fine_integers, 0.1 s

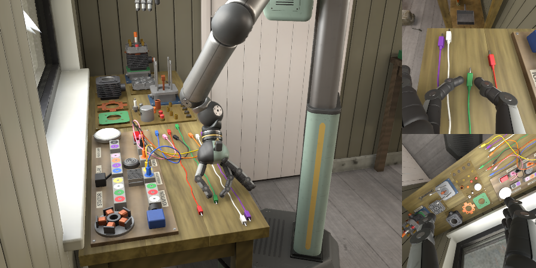R 547 40 454, 0 0 -100, 0 100 0, 126, tips 0 -75 145, 23 74 147, 0 74 147, -23 74 147. L 178 587 22, -21 61 -77, 94 34 1, 19, tips 0 19 145, 23 -102 129, 0 -18 147, -23 -102 129. Base. Camera -32 1587 686, 22 -88 -43, -97 -24 -1
54680,3963,45400,-3,-31391,33,12610,0,-7530,14509,2303,7362,14674,0,7362,14674,-2303,7362,14674,17816,58705,2247,-14487,-20705,-5422,1897,0,1914,14470,2303,-10242,12897,0,-1752,14657,-2303,-10234,12925,0,0,0

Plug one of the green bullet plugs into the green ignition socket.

54603,3922,45440,-11,-31399,22,12610,0,-7528,14510,2303,7361,14675,0,7361,14675,-2303,7361,14675,17766,58716,1234,-14490,-20514,-5607,1919,0,1928,14463,2303,-10216,12925,0,-1766,14652,-2303,-10279,12876,-5,-1,-2
